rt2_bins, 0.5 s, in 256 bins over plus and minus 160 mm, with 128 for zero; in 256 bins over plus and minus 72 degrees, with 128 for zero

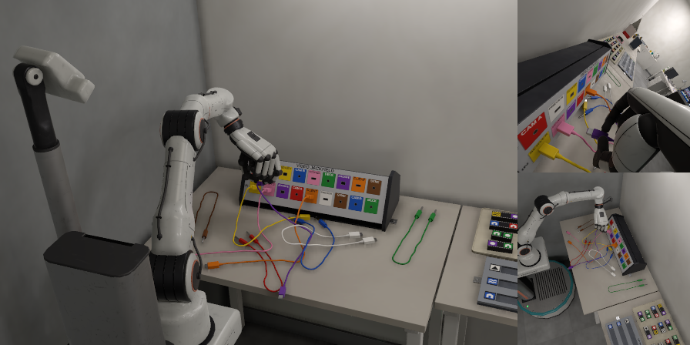R 671 35 136, -17 1 -99, 0 -100 -1, 1, tips 24 51 154, 25 82 157, 9 64 89, -14 61 80, -31 59 72. Base. Camera -918 -698 1178, 79 36 -50, 38 -92 -7

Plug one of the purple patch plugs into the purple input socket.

0 134 100 105 126 126 126 255 128 128 128 128 128 128 128 128 128 128 128 128 128 128 128 128 128 128
